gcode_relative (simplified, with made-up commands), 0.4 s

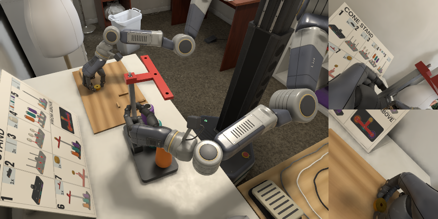R 611 -321 25, 0 0 -100, 100 -4 0, 25, tips 15 23 124, 24 63 125, 6 64 125, -10 40 66, -22 39 59. L 643 68 230, -25 -97 0, -97 25 1, 1, tips 16 -36 124, 16 -58 125, 7 -45 63, -10 -43 56, -22 -42 51. Base. Camera 843 442 663, -44 -53 -72, -79 61 3

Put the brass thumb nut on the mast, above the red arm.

T1 G91 G1 X0.0 Y0.0 Z0.0 A0.0 B0.0 C0.0 S8.1
T1 M100 (thumb) 0.9 13.9 -2.8
T1 M100 (index) -1.0 -6.1 -1.3
T1 M100 (middle) 0.0 -3.3 -2.0
T1 M100 (ring) 0.0 0.0 -2.3
T1 M100 (little) 0.7 0.1 -1.4
T2 G91 G1 X0.0 Y0.0 Z0.0 A0.0 B0.0 C0.0 S0.0
